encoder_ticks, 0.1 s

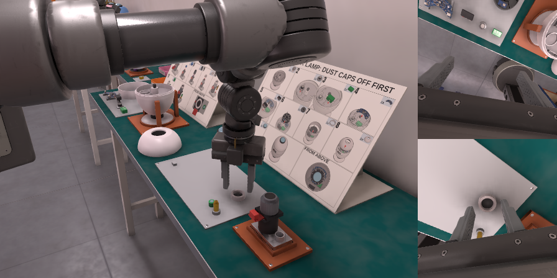R joints 94 28 -117 99 -65 0 127, 518 -222 860, 0 0 -100, 56 -83 0, 46. L joints -51 132 41 88 -72 25 124, 529 482 1053, 0 0 -100, 0 -100 0, 110. Torso joints 746. Camera 47 -710 1315, 56 70 -45, 78 -63 -2
3120,2362,722,3175,1306,2044,3491,46,1466,3552,2510,3053,1227,2338,3453,110,746

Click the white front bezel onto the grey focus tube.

3114,2361,721,3171,1309,2040,3489,46,1466,3552,2510,3053,1227,2338,3453,110,746
